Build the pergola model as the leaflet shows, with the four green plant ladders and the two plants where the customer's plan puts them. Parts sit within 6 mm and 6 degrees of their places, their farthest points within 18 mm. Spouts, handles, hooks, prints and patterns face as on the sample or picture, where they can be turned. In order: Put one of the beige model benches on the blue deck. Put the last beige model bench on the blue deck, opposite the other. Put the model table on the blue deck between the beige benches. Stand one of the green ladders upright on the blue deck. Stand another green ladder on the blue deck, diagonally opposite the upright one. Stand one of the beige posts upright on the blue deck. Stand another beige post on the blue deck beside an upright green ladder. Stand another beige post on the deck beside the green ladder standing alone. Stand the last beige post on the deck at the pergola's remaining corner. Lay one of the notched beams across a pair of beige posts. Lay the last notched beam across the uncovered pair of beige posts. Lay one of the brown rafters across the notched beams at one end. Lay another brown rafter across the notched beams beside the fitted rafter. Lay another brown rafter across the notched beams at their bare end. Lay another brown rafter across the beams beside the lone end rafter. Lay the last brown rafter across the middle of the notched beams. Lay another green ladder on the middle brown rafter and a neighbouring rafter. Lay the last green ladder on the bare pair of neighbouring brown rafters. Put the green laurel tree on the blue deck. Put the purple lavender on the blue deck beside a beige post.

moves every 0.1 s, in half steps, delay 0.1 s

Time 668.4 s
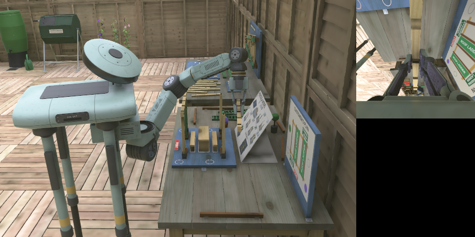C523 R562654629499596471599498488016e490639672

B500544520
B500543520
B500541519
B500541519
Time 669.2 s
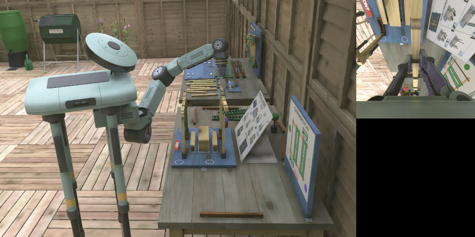C523 R549654685502596471600498499016e473639719

B501531515
B500530514
B500527512
B500525511
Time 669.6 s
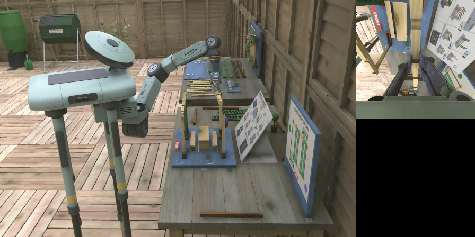C523 R543654705503596471600498504016e465639737

B500522510
B500519509
B500517508
B500513506
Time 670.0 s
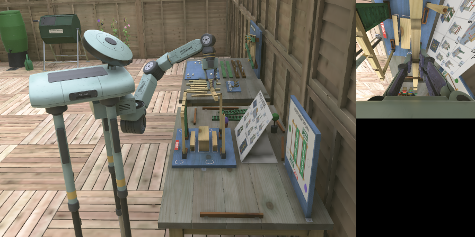C523 R538654719504596472600498507016e458639749

B501510505
B501507503
hold
hold
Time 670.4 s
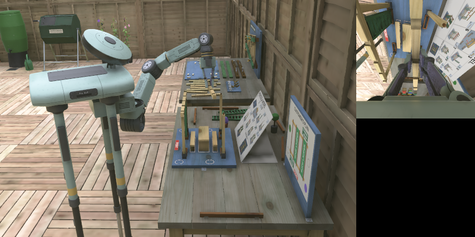C523 R536654725505596472600498508016e455639755

hold
hold
hold
hold
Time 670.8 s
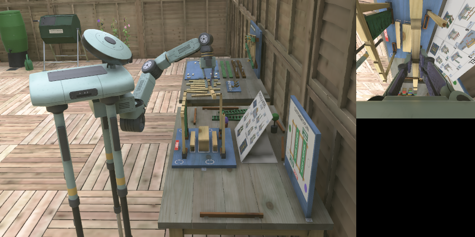C523 R536654724504596472600498508016e455639755

hold
R503490495
R511482485500502500500
R528482463502506501500
R544490442503510502500e570506474
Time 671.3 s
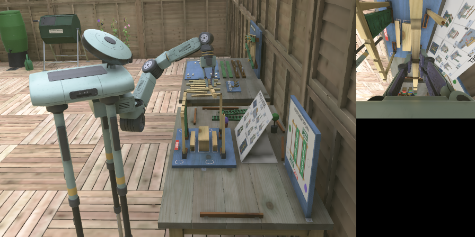C523 R537652723504596472600498508016e457638754

R555502428503512502500e584514470
R559514425502512501500
R543534441502512501500
R525552464502508501500
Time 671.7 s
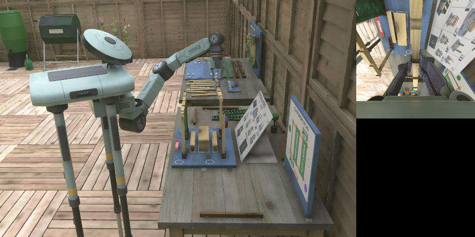C523 R548652708500596473600500499016e473639746

R513548485500504500500
R506532494
R499514497
R497506501
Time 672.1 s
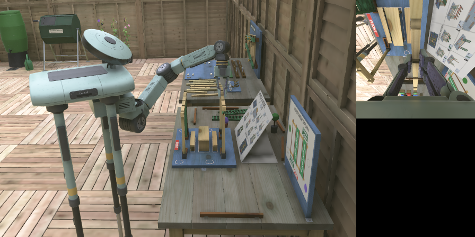C523 R552662703498597474600500495016e477642746

hold
hold
hold
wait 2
R502502497
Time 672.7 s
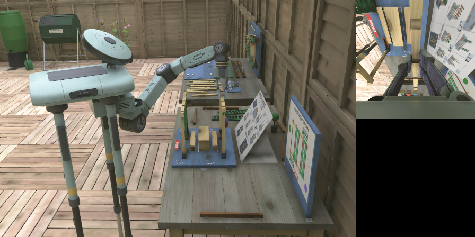C523 R552662703499597474600500495016e476643747

R501504494498502499500
R499506495497502501500
R499508497
R500508500497500501500
